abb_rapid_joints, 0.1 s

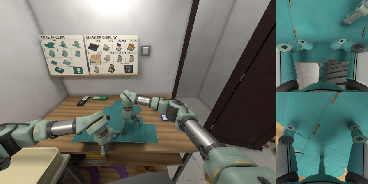R joints 79 13 -84 70 -137 110 123, 578 -53 15, 0 0 -100, 19 98 0, 142, tips 0 -81 148, 71 41 147, -71 41 147. L joints 82 30 -91 120 -146 104 -14, 459 81 38, 25 -6 -97, 28 -95 13, 48, tips 0 32 132, 28 -17 133, -27 -16 133. Torso joints 280. Base. Head -12 30. Camera 113 -18 560, 84 -18 -51, -21 -98 0
T_ROB_R: MoveAbsJ [79.0,12.9,-83.6,70.3,-137.0,109.5,122.5], vmax, fine, tool0;
T_ROB_R: g_MoveTo 142.1;
T_ROB_R: Set_thumb [0.0,-81.5,147.5];
T_ROB_R: Set_index [71.0,40.7,146.5];
T_ROB_R: Set_middle [-70.9,40.6,146.9];
T_ROB_L: MoveAbsJ [81.6,29.8,-90.9,120.2,-146.4,104.1,-14.5], vmax, fine, tool0;
T_ROB_L: g_MoveTo 47.9;
T_ROB_L: Set_thumb [0.0,32.4,132.3];
T_ROB_L: Set_index [27.9,-16.6,132.6];
T_ROB_L: Set_middle [-26.8,-15.5,132.6];
Set_torso [280.0];
Set_base [0.0,0.0,0.0];
Set_head [-12.1,30.2];

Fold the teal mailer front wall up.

T_ROB_R: MoveAbsJ [78.1,13.1,-83.5,70.5,-137.1,108.8,122.7], vmax, fine, tool0;
T_ROB_R: g_MoveTo 132.1;
T_ROB_R: Set_thumb [0.0,-76.5,148.5];
T_ROB_R: Set_index [70.3,37.2,147.5];
T_ROB_R: Set_middle [-69.6,39.9,147.6];
T_ROB_L: MoveAbsJ [81.7,29.7,-90.8,119.9,-146.2,104.0,-14.7], vmax, fine, tool0;
T_ROB_L: g_MoveTo 48.0;
T_ROB_L: Set_thumb [0.0,31.6,132.7];
T_ROB_L: Set_index [28.2,-16.3,133.1];
T_ROB_L: Set_middle [-27.0,-15.5,132.7];
Set_base [0.1,0.0,0.0];
